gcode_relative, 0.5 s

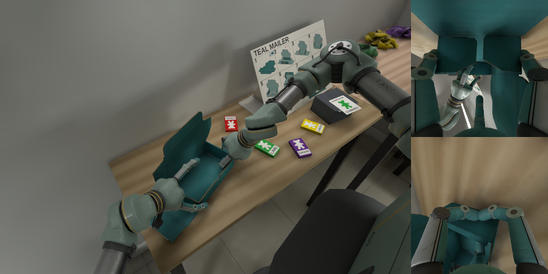R 520 -137 17, 43 7 -90, -85 36 -38, 5, tips 0 -8 130, 6 2 130, -14 10 131. L 515 39 62, 15 -80 -57, 80 44 -41, 139, tips 0 79 146, 69 -39 147, -64 -37 149. Base. Camera 200 252 675, 49 -46 -74, -71 -70 -4

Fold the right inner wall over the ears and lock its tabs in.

T1 G91 G1 X0.2 Y0.5 Z-1.5 A-0.9 B-0.3 C0.3 S7.1
T2 G91 G1 X0.0 Y0.0 Z0.0 A0.0 B0.0 C0.0 S116.6
T2 M100 (thumb) 1.0 -6.9 2.1
T2 M100 (index) -10.4 4.7 2.7
T2 M100 (middle) 10.3 5.2 3.2
